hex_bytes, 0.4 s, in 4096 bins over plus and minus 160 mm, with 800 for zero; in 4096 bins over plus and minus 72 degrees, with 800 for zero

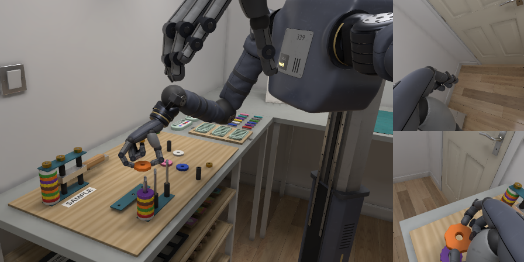R -127 410 802, 13 88 -45, -96 0 -28, 26, tips 17 19 107, 16 75 107, 6 45 63, -10 42 56, -22 42 51. L 33 61 379, 0 100 0, 96 0 29, 96, tips 15 12 123, 21 -106 124, 4 -106 125, -13 -107 122, -28 -104 102. Camera 1423, 1 35 94, 100 -4 0

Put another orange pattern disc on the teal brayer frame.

7BC7B08D480E8057F3E3B800800800800800800800800800800800800800800800800800800800800800000800800800800800800800800800800800800800800800
